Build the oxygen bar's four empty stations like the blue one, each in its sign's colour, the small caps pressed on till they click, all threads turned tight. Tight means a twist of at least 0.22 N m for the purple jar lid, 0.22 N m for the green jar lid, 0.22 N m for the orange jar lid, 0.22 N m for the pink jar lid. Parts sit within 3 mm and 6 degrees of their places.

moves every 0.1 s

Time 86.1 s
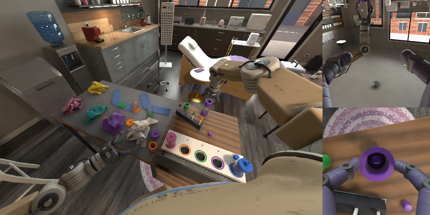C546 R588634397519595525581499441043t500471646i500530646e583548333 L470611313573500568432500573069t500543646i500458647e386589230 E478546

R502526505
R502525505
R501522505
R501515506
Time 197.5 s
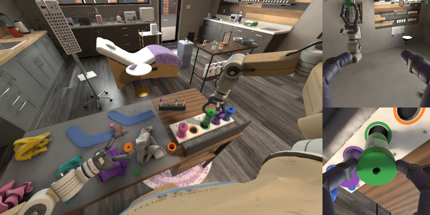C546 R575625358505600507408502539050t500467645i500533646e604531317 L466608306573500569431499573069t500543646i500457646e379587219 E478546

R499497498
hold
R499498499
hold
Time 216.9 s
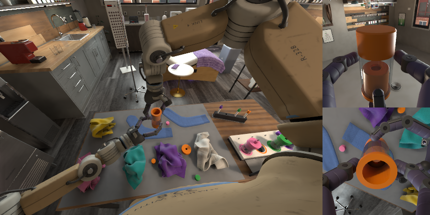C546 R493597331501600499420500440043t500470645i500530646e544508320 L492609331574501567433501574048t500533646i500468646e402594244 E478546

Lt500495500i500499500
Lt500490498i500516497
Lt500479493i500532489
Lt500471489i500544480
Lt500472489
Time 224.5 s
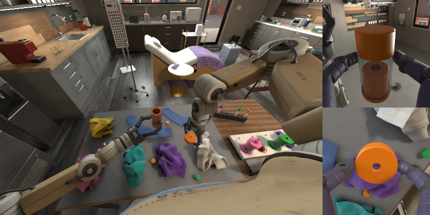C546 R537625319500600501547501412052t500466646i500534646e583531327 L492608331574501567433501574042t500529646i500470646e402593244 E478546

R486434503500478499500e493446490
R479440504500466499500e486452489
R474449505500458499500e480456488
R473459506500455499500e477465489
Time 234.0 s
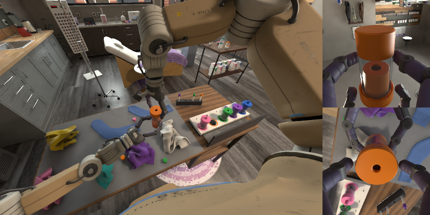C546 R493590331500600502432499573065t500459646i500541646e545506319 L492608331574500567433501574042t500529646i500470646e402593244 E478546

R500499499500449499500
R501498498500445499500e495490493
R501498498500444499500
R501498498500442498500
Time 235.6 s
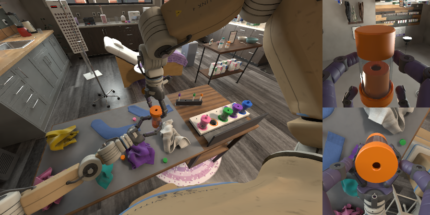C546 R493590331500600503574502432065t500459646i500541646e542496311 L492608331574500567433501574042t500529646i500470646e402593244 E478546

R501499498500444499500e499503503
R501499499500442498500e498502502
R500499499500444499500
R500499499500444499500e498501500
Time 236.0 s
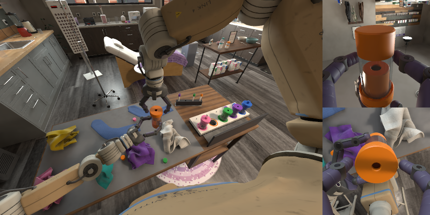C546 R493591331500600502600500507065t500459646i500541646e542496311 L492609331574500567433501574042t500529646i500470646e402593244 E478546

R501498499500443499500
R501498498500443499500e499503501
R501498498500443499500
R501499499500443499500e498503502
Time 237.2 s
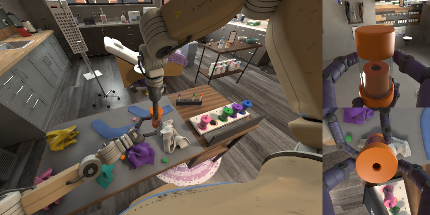C546 R493590331500600502495498600055t500464646i500536647e542494309 L492608331574500567433501574042t500529646i500470646e402593244 E478546

Rt500516497i500475494
Rt500527492i500460486
Rt500530490i500457483
Rt500532489i500456482
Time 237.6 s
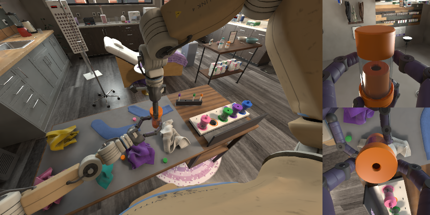C546 R493590331500600502495498600052t500466646i500534646e542494309 L492608331574500567433501574042t500529646i500470646e402593244 E478546

hold
hold
R501498498500512500500
R501499498500526501500
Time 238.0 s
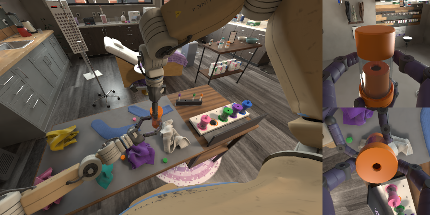C546 R493590331500600502501498600051t500466646i500534646e542494309 L492608331574500567433501574042t500529646i500470646e402593244 E478546

R501499499501541501500
R501499499501550501500
R501499499500554501500
R501499499500556502500
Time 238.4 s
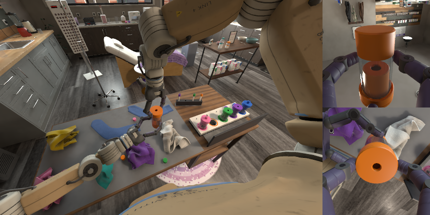C546 R493590331500600502570498572051t500466646i500534646e543497313 L492608331574500567433501574042t500529646i500470646e402593244 E478546

R501499499500556501500
R501499499500556501500
R501499498501555501500
R501499498501555501500
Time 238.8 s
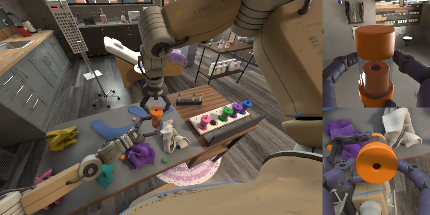C546 R493590331500600503600500500051t500466646i500534646e545502316 L492608331574500567433501574042t500529646i500470646e402593244 E478546

R501499498500556501500
R501499498500556501500
R501499499501556501500e498503501
R501499498501555501500
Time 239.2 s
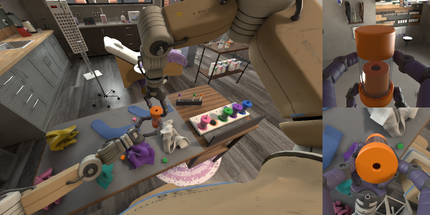C546 R494591331500600503570502428051t500466646i500534646e545505318 L492608331574500567433501574042t500529646i500470646e402593244 E478546

R500498498500556502500e498499499
R500499498500557502500e498500499
R501499498500556501500e497499498
R501499498500556501500e497501500
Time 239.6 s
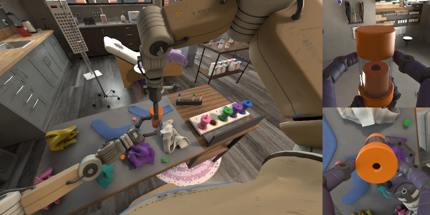C546 R494590331501600503496503400051t500466646i500534646e545504318 L492608331574500567433501574042t500529646i500470646e402593244 E478546

R500498498500556502500e497500500
R500499498500555502500e498501500
R501499498500555501500e498501499
R501499498500556501500e497502500
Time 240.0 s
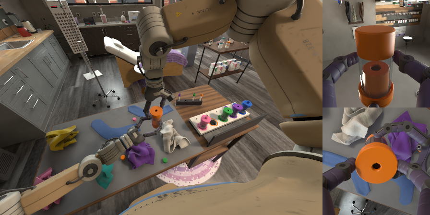C546 R493591331501600503425502434051t500466646i500534646e544504318 L492608331574500567433501574042t500529646i500470646e402593244 E478546

R500499499500556501500
R500499499500555502500e499502501
R501499499500556502500e499500500
R501498498501556502500e499499499
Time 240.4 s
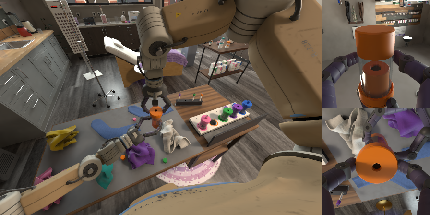C546 R493591331501600502400500508051t500466646i500534646e544505318 L492608331574500567433501574042t500529646i500470646e402593244 E478546

R501499498501555501500e498501500
R500499499500554501500e498500499
R500499499500545502500
R501499499500534501500t500524493i500466488
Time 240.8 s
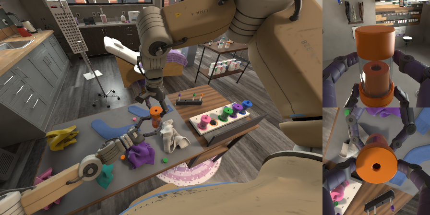C546 R493591331500600502429499570051t500466646i500534646e544505318 L492608331574500567433501574042t500529646i500470646e402593244 E478546

R501498499500520501500t500508499i500488498
Rt500499500i500501500
R500499498500501500500t500497500i500503500
Rt500495500i500504500
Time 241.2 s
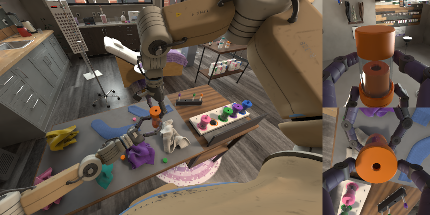C546 R493591331500600502437499578056t500464646i500536647e545506319 L492608331574500567433501574042t500529646i500470646e402593244 E478546

Rt500494500i500505500
Ri500504500
Rt500498500i500502500
R501498499500498500500
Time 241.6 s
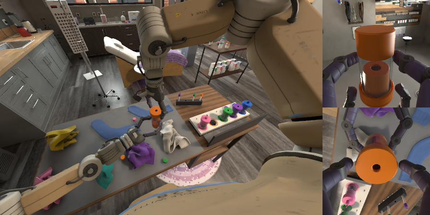C546 R493591331500600502437499578065t500459646i500540646e544506319 L492608331574500567433501574042t500529646i500470646e402593244 E478546

R501498498500489500500
R501499498500477500500
R501499498500464499500e497493495
R501498499500454499500
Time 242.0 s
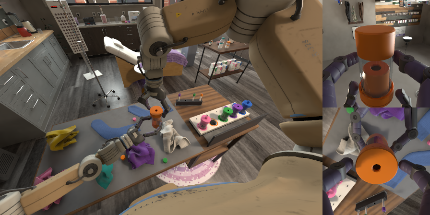C546 R493591331500600502417499556065t500459646i500540646e544504318 L492608331574500567433501574042t500529646i500470646e402593244 E478546

R501498499500449499500 Lt500472490i500544479
R501499499500449499500
R501499499500449499500e495491492
R500498498500449499500
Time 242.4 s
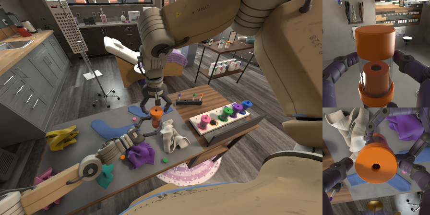C546 R493591331501600502402501478065t500459646i500540646e544501315 L492608331574500567433501574042t500529646i500470646e402593244 E478546

R500498498500448499500
R501499499500448499500
R501499499500450499500
R501498499500449499500
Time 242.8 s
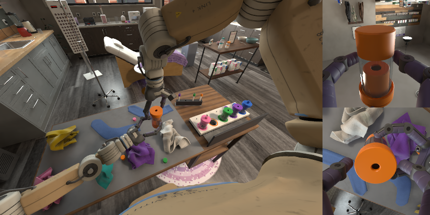C546 R493591331500600502443502418065t500459646i500540646e543497312 L492608331574500567433501574042t500529646i500470646e402593244 E478546

R501498498500449499500
R500498498500450499500e497500499
R500499499500457499500
R501499499500468499500t500505500i500495500
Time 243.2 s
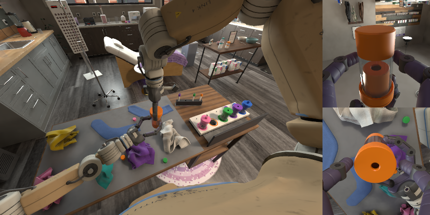C546 R493591331500600502505502400065t500459646i500540646e542496311 L492608331574500567433501574042t500529646i500470646e402593244 E478546

R501499499501482500500
Rt500505500i500495500
Rt500505500i500495500
Rt500499500i500495500
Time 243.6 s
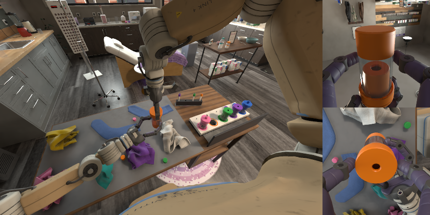C546 R493591331500600503515503401056t500464646i500536647e542495311 L492608331574500567433501574042t500529646i500470646e402593244 E478546

Rt500510498i500484497
Rt500522495i500469491
Rt500532490i500458483
R500498499500502500500
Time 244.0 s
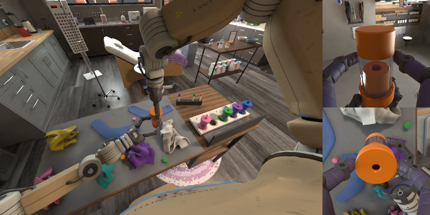C546 R493591331500600503515503401052t500465646i500534646e542495311 L492608331574500567433501574042t500529646i500470646e402593244 E478546

R500499499500513500500t500532489i500457482
R500499498500526500500t500531490
R501499498500540501500i500456482
R501499499500550502500
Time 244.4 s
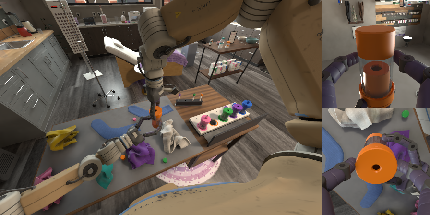C546 R493591331501600503481503402052t500466645i500534646e543497312 L492608331574500567433501574042t500530646i500471646e402593244 E478546

R501499499500556502500
R501498499500557501500
R500499498500558501500
R500499498500556501500
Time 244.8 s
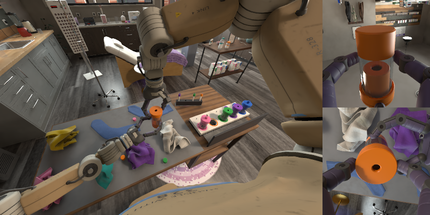C546 R493591331501600503416502446052t500466645i500534646e544502316 L492608331574500567433501574042t500530646i500471646e402593244 E478546

R501498499500557502500e500508506
R501498499500556502500
R501499499501548501500e499503501
R501499498500536500500 Lt500470488i500541481
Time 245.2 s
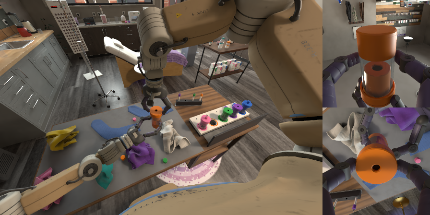C546 R493591331500600502402500519052t500466646i500534646e544505318 L492608331574500567433501574042t500531646i500472645e402593244 E478546

R501498498500520500500e498499498
Lt500469488i500539483
hold
hold
Lt500484495i500521494
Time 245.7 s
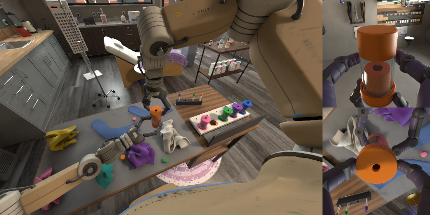C546 R493591331500600502406499535052t500466646i500534646e545504318 L493608330575500566434501575042t500531647i500473644e402593245 E478546

Lt500501500i500501500
Lt500502500i500499500
Lt500504500i500497500
Lt500509500i500491501
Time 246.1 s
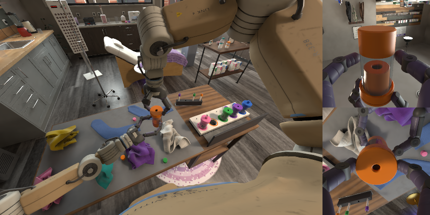C546 R494591331500600502407499536052t500466646i500534646e545504318 L492608331574500567433501574049t500535647i500469644e402593244 E478546

Li500489502
Lt500505500i500490502
Lt500500499i500496501
L496499494t500502499i500496500
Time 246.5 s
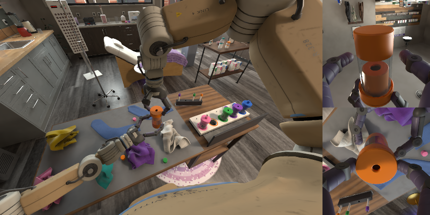C546 R493591331501600502407500536052t500466646i500534646e544504318 L492608331574500567433501574065t500541646i500459646e402593244 E478546

L489499487
L478499477i500498500
L468499467
R505498500 L462499462501499500500
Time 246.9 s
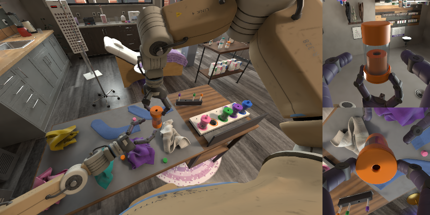C546 R494591331501600502407500536052t500466646i500534646e544504318 L482608320574501568432501574069t500543646i500457646e393593236 E478546

R516499504 L460499460
R531499510 L466499466
R545499515 L476499475
R555500519 L487498486
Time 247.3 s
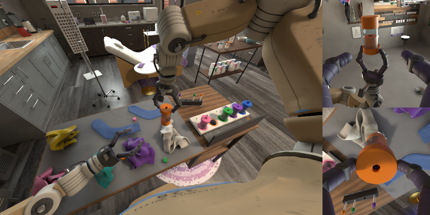C546 R508591336500600502407500536052t500466646i500534646e555504321 L469608308573500568432500573069t500543646i500457646e382589222 E478546

R560500520e548499502 L495499494
R562499520e547499498
R561499520e545502496 L501499499
R561500520499500499500e542506494
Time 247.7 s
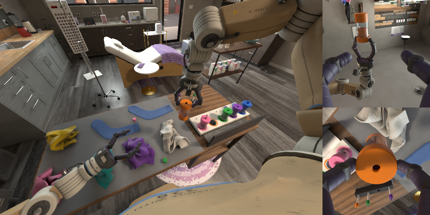C546 R529592344500600502407499536052t500466646i500534646e576505320 L468609307573500568432500573069t500543646i500457646e380588220 E478546

R561499520e538506492
R559499520e533506492
R560499520e530506491
R561500521
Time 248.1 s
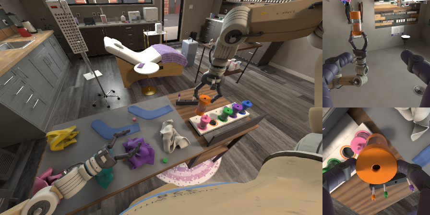C546 R557592354500600501407500536051t500466646i500534646e592508316 L468609307573500568432500573069t500543646i500457646e380588221 E478546

R560500520
R560505520
R557513520500499498500
R550526517
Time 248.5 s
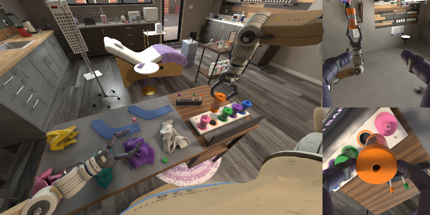C546 R582597363500600500406500535051t500466646i500534646e601513314 L468609307573500568432500573069t500543646i500457646e380588221 E478546

R539540514e507531508
R525549509e507539509
R514553504e504539509
R504544501e501532507
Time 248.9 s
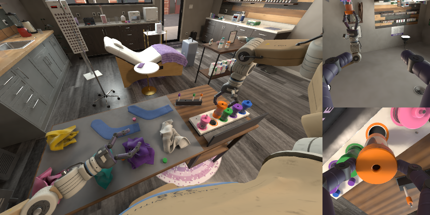C546 R592618366501600500406501535051t500466646i500534646e604527316 L468608307573500568432500573069t500543646i500457646e380588220 E478546

R500532499e499523505
R498519499e498517504
R498507499e499508502
Re499501501
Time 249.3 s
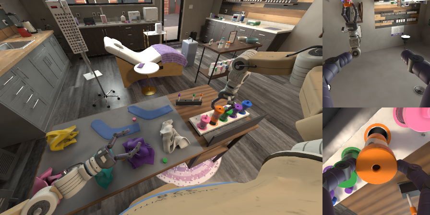C546 R592625366502600500406501535051t500466646i500534646e604534318 L468609307573500568432500573069t500543646i500457646e380588220 E478546

hold
hold
hold
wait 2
R499497498 L498499498
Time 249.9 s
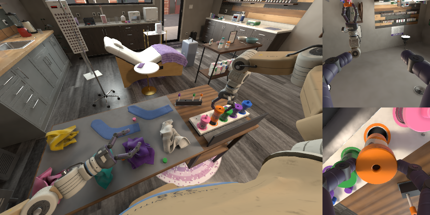C546 R591625366502600501406501535051t500466646i500534646e604533318 L468608307573500568432500573069t500543646i500457646e380588220 E478546

hold
R499497499
R499497499
hold
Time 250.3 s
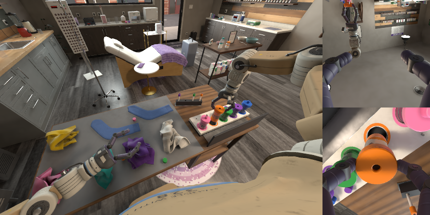C546 R591625366502600501406501535051t500466646i500534646e604533318 L467609307573500568432500573069t500543646i500457646e380588220 E478546

hold
hold
R498506494501500501500
R497514490
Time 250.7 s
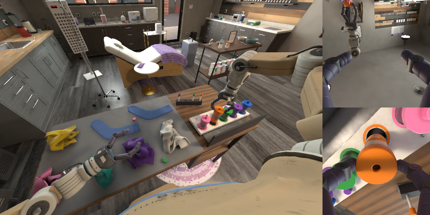C546 R591626366501600501406501535051t500466646i500534646e605534317 L467609307573500568432500573069t500543646i500457646e380588220 E478546

R498517491
R498516496
R498516498e497512504
R499514498e497513503
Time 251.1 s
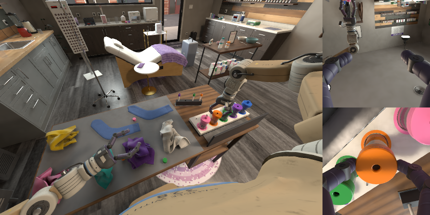C546 R590634364501600501406500535051t500466646i500534646e605538317 L467609307573500568432500573069t500543646i500457646e380588220 E478546

R500508498
hold
L500499499
hold
